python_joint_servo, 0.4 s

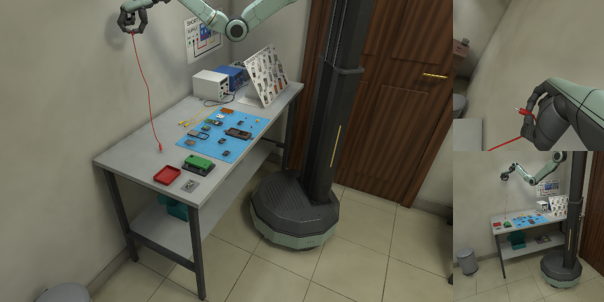R joints 7 48 83 14 -79 -14, 865 -24 1317, 28 4 -96, 94 18 28, 0, tips 22 45 128, 28 68 130, 8 54 76, -14 52 67. Torso joints 837. Base. Camera 706 1368 1668, -14 -80 -59, -98 18 -1
arm.servo_j([0.120, 0.841, 1.440, 0.237, -1.373, -0.245])
arm.gripper.move(0.000)
arm.move_thumb(0.022, 0.045, 0.128)
arm.move_index(0.028, 0.068, 0.130)
arm.move_middle(0.008, 0.054, 0.076)
arm.move_ring(-0.014, 0.052, 0.067)
torso.move(0.837)
base.move(0.000, 0.000, 0.000)

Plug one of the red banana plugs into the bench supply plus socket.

arm.servo_j([0.161, 0.775, 1.634, -0.032, -1.461, 0.051])
arm.move_thumb(0.026, 0.062, 0.119)
arm.move_index(0.027, 0.051, 0.120)
